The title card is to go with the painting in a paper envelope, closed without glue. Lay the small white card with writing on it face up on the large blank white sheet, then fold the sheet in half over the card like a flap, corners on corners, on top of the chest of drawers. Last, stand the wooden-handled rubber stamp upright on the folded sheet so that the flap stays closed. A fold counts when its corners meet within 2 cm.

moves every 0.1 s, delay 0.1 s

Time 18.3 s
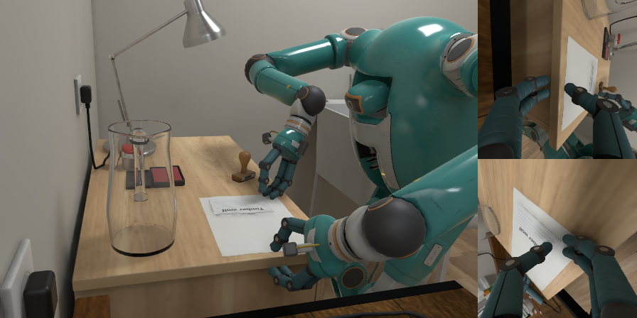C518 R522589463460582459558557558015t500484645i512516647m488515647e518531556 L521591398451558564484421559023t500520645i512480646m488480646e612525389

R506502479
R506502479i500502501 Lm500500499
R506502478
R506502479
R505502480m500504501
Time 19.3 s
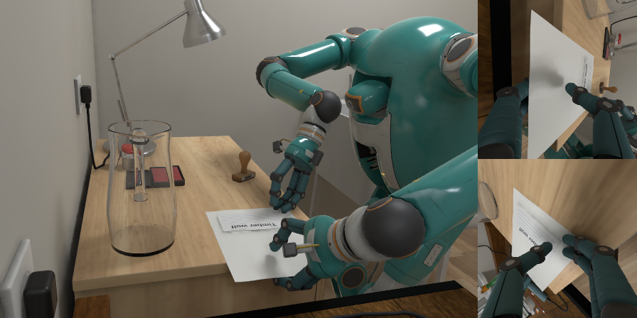C518 R527589447460582459558558558015t500484645i512515647m488515647e526531541 L521591399451559564484421560024t500521646i512480647m488480646e612525389

Ri500501501 Lt500494500i500506500m500504501
Rm500503501 L499499500t500494500i500506500m500505500
L499498500499500499500t500494500i500506500m500506500
L500497500498500499500t500494500i500506500m500506500
Ri500502500 L500498500498500500500t500494500i500506500m500506500
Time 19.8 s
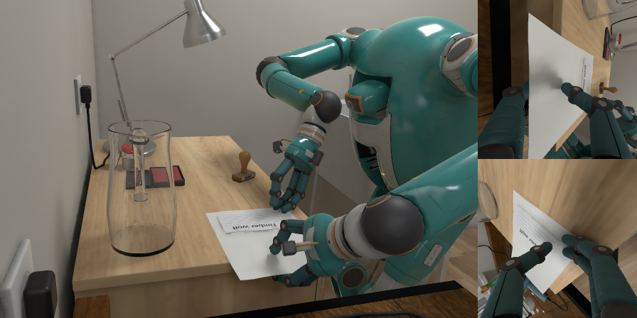C518 R527589447460582459558558558014t500484645i512515647m488515647e526531541 L521590398451560563483422561009t500513646i512488647m488486647e612524389

L500498500498500500500t500494500i500506500m500506500
L500498500t500494500i500506500m500506500
L500498500499500499500t500494499i500507499m500506499
L500498501498500499500t500493499i500508499m500507499
L500498501t500497499i500508499m500507499
